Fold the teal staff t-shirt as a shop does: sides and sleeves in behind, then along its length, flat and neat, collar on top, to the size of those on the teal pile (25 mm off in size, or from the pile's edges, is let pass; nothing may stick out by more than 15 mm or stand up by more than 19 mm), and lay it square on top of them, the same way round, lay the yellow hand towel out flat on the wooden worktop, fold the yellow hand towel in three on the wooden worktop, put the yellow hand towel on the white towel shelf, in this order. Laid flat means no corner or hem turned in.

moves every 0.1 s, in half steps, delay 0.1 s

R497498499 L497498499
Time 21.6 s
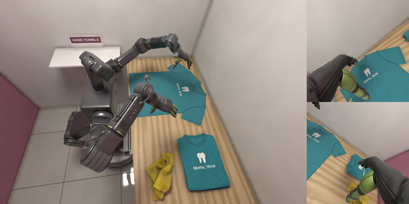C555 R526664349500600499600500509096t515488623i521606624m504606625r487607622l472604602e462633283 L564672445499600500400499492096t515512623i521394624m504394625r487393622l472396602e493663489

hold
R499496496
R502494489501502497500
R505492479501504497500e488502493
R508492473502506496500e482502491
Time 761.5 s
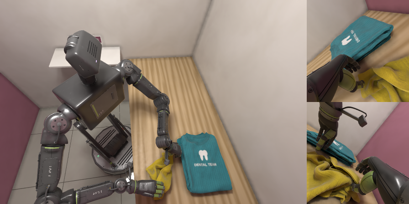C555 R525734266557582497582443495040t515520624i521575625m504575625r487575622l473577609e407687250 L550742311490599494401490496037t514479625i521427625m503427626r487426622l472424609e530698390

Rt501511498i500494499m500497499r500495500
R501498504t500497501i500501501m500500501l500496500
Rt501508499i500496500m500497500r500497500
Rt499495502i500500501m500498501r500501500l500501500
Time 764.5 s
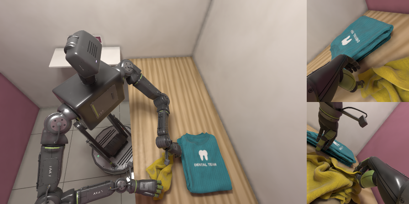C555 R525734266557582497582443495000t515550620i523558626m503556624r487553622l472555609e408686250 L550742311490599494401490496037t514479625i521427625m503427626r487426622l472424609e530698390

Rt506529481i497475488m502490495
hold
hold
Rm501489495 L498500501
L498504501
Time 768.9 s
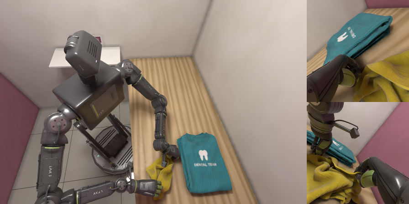C555 R525733266557582497582443495000t514550620i522558626m503556624r487551622l472553609e408686250 L550752310495600494400495497009t516461621i521438624m504438624r487434622l472432609e527702390

L499504503i500498501m500499502r500502500l500502500
Lt499506503i500500501m500500502
Lt500501501i500501500m500498501r500506500l500506500
L498504504t501489497i500507498m500501499r500506500
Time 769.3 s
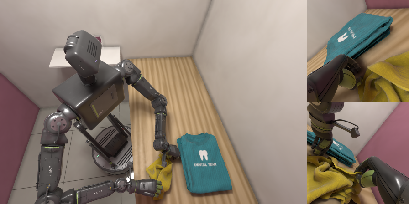C555 R525734267557582497582443495000t514550620i522558626m503556624r487551622l472553609e408687250 L550752310495600494400495497016t515467624i521436626m504437625r487436622l472434609e527702390

Lt502477492i499513496m500505498r500506500l500506500
Lt502477491i499513496m500507498
L499502503t502482492i500510497
Lt503484492i500511496m500505499r500502500l500502500
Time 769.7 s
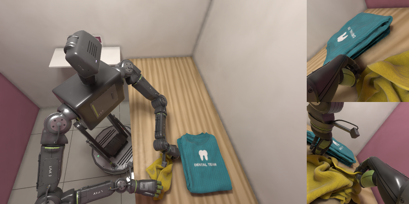C555 R526734266557582497582443495000t514550620i522558626m503556624r487551622l472553609e408687250 L550753310495600494400495497000t516451619i521444624m504443623r487442622l472440609e527702390

Lt502491497i500508498m500502500
L499502503t502494498i499507498r500502500l500502500
Lt501498500i499506499m500500501r500502500l500502500
Lt501500501i500504499r500503500l500503500
L499504503
Lt501500500r500502500
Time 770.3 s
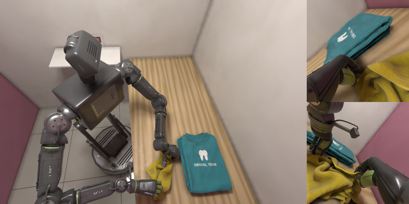C555 R525733266557582497582443495000t514550620i522558626m503556624r487551622l472553609e408686250 L550752310495600494400495497000t515453621i521444624m504445624r487446622l472444609e527702390

Lt502491496i499508497m500502499
Lt504478488i499515494m500506498
L497502502t505470481i499520490m501508496
hold
Li499521490m501507497r500501500l500501500
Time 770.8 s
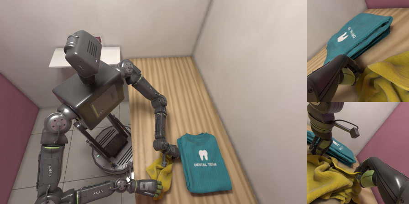C555 R525734266557582497582443495000t514550620i522558626m503556624r487551622l472553609e408687250 L550752310495600494400495497000t514448619i519444624m505447623r487447622l472445609e526702390

hold
L501504504i501522490
Lt506474483r500501500l501501500
Lm500508496
Li500522490
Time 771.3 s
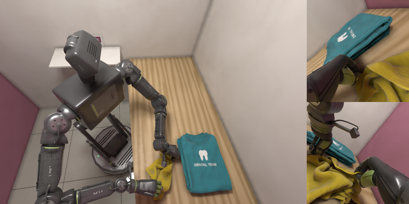C555 R525733267557582497582443495000t514550620i522558626m503556624r487551622l472553609e408687250 L550752310495600494400495497000t514448619i520444625m505447623r487448622l473446609e527702390

hold
hold
L498496501r500501500l500501500
L497490502
L497484502t506474483i499523489
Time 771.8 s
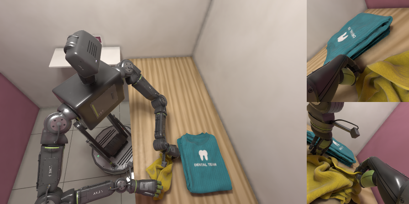C555 R526734266557582497582443495000t514550620i522558626m503556624r487551622l472553609e408687250 L549752310495600494400495497000t514448619i520444625m504447623r487449622l473447609e527702390

L497478502
L497476502t501509505i500503500m500501502r500504500l500504500
L498482504t500508506i499503501
L499492503i499504500m500502502
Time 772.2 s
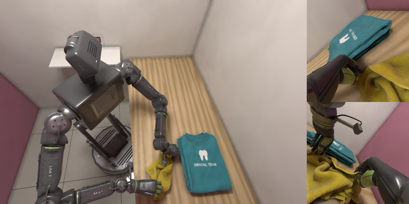C555 R525733266557582497582443495000t514550620i522558626m503556624r487551622l472553609e408686250 L549748310495600494400495497000t515452622i521444626m504448625r487452622l472450609e527701390

Lt500501502i500508499m500504500
L499498503i500509498m500506500
Lt501498500m500504499
Lt502482493i498514495m501506497
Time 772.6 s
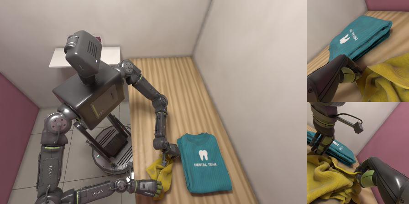C555 R525734266557582497582443495000t514550620i522558626m503556624r487551622l472553609e408686250 L549748310495600494400495497000t515455625i522447626m504451626r487453622l473451609e527701390

Lt505465482i496523490m501511494
Lt507456473i496528486m502514492
Li495528486
hold
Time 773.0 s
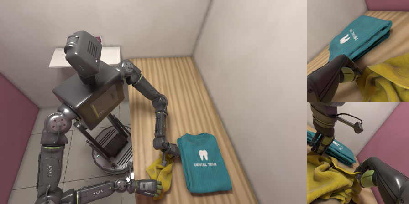C555 R525734266557582497582443495000t514550620i522558626m503556624r487551622l472553609e408686250 L549748310495600494400495497000t513448623i522451625m502452626r487453622l473451609e527701390

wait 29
L501492502499498503500t507467480i496521489m503511494r500498500l500498500
L501486502499498506500t504488493i498506497m501501498r500492500l499493501
L502482503500498507500t502514501i499491500m501489500r500488500l499487501
L503478505500496510500t502513502i499497500m501496500r500496500l500496500
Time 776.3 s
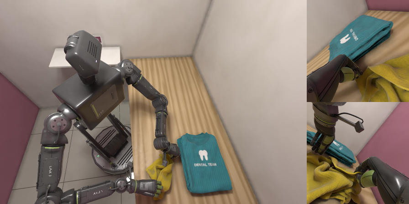C555 R525734266557582497582443495000t514550620i522558626m503556624r487551622l472553609e408686250 L549746310492600494400492496000t513447622i522449626m502451626r487449622l472447610e528701390

L503476505499494513500t502523503i500487500m501487500r499489500l500489499
L502480503500492514500t502534504i500482500m500481501r500480500l499482500
L499484503500492517500t501532503i500483500m499477501l500480500
L497486502498492518500t500518500i499485500m501485500r501487500
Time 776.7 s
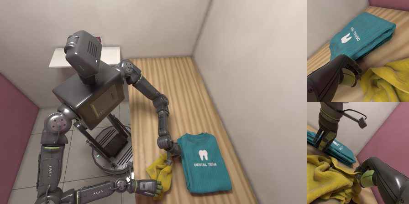C555 R525734266557582497582443495000t514550620i522558626m503556624r487551622l472553609e408686250 L550742311483598493402482491022t515471624i522435625m503435625r487432622l471430610e529699388

L495490503496492519500r501495500l502494499
L495492503495492518500t500502500
L495492503497492517500
L495492503498492518500
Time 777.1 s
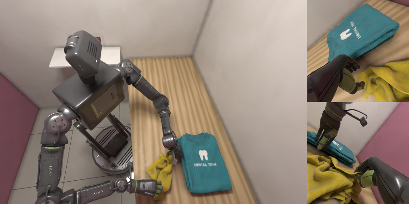C555 R526734266557582497582443495000t514550620i522558626m503556624r487551622l472553609e408686250 L548740310470595489406468485044t515483624i521424625m504424625r488423622l473421609e529699388

L496496505496492519500
L498498504497492517500
L499504503498494511500
L499510503499498506500
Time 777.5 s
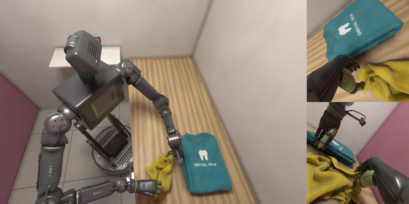C555 R526734266557582497582443495000t514550620i522558626m503556624r487551622l472553609e408686250 L547740311458589485413455480044t515483624i521424625m504424625r488423622l473421609e528699387

L499518503
L499520503
L498518501
L498512501
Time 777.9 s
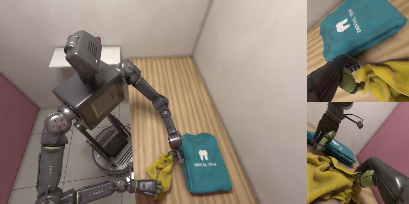C555 R525734266557582497582443495000t514550620i522558626m503556624r487551622l472553609e408686250 L547744311457589485413454480044t515483624i521424625m504424625r488423622l473421609e527700388

L499506503
hold
hold
hold
